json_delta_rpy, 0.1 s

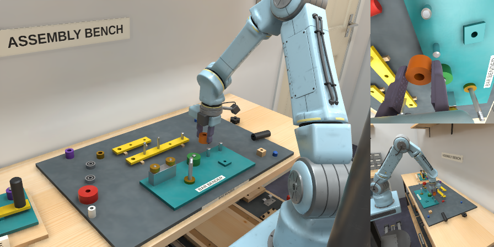R 488 -129 87, 1 0 -100, -100 1 -1, 33. Base. Camera -161 614 622, 64 -63 -44, -68 -73 5

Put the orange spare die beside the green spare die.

{"arm": {"position": {"x": -4.2, "y": -0.2, "z": -0.2}, "grip": 0.31}}
